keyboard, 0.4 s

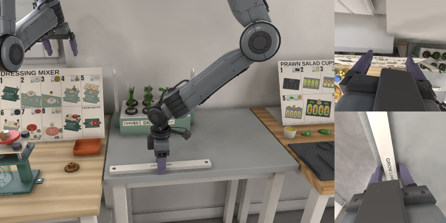R -17 602 779, 0 100 1, -12 -1 99, 50. L -429 285 1112, 0 94 34, 100 0 0, 94. Base. Camera 617, 0 45 89, 100 -1 0

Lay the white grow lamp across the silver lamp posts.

R> x28
